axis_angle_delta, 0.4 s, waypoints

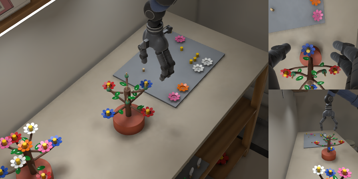R 724 -57 223, -2 2 -100, -87 49 3, 99, tips 0 -66 177, 15 56 178, -15 55 178. Base. Camera 307 1153 1390, 27 -65 -71, -93 -36 -3

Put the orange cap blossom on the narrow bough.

position: -3.9 -6.4 -5.5; rotation: -0.01 0.06 -1.00 4.7; gripper: 7.0; thumb: 0.0 1.5 0.0; index: 0.0 -1.9 -1.5; middle: 0.0 -1.5 -1.0
base: 0.0 0.0 0.0
